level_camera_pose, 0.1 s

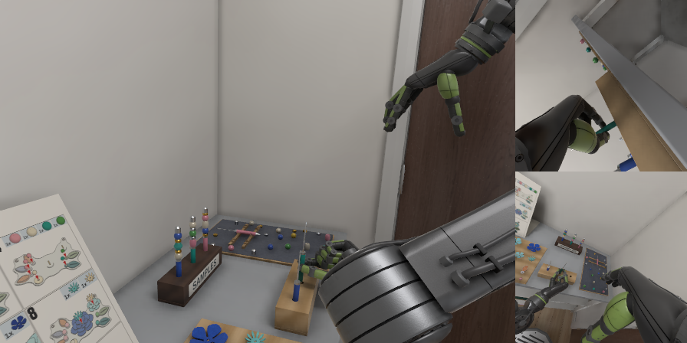R 304 35 588, 0 100 0, -80 0 60, 96, tips 15 -12 123, 21 106 124, 4 106 125, -13 107 122, -28 104 102. L 105 319 585, -99 -3 13, -13 3 -99, 0, tips 15 -36 124, 16 -58 126, 7 -45 62, -10 -43 56, -22 -42 51. Base. Camera 404, 1 21 98, 100 -3 0
R576509397500600500420500560096t500500500i500500500m500500500r500500500l500500500 L526580396401497513487503401000t500500500i500500500m500500500r500500500l500500500 B500500500

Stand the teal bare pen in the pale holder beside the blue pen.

L526583396t501492497i501509497r500500501
